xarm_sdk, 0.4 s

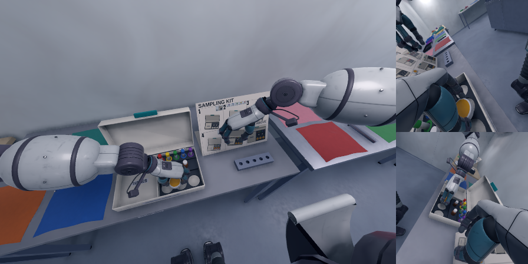R 425 -255 214, -1 0 -100, 25 97 0, 34, tips 21 31 153, 30 85 155, 5 85 155. L 363 32 67, 0 2 -100, -1 100 2, 48, tips 22 -23 153, 30 -91 155, 6 -92 155. Base. Head -14 50. Camera 130 -18 673, 62 -16 -77, -24 -97 0
right.set_servo_cartesian([425.5, -254.5, 213.5, -179.7, -0.2, 165.3])
right.set_gripper_position(243)
right.move_thumb(21.0, 30.6, 153.3)
right.move_index(29.6, 84.9, 154.6)
right.move_middle(5.3, 85.2, 154.9)
left.set_servo_cartesian([362.8, 32.0, 67.4, 178.6, 0.0, -179.5])
left.set_gripper_position(342)
left.move_thumb(21.6, -22.9, 153.4)
left.move_index(30.4, -90.6, 154.7)
left.move_middle(5.6, -91.6, 154.6)
base.move(0.0, 0.0, 0.0)
head.move(-14.0, 50.0)

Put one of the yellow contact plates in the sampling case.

right.set_servo_cartesian([425.5, -254.6, 213.5, -179.7, -0.2, 165.3])
right.set_gripper_position(242)
right.move_thumb(21.0, 30.7, 153.3)
right.move_middle(5.3, 85.1, 154.9)
left.set_servo_cartesian([361.9, 40.0, 55.9, 178.6, 0.0, -180.1])
left.set_gripper_position(236)
left.move_thumb(21.7, -33.1, 152.1)
left.move_index(30.1, -83.9, 153.7)
left.move_middle(5.9, -87.9, 154.2)
base.move(0.1, 0.0, 0.0)
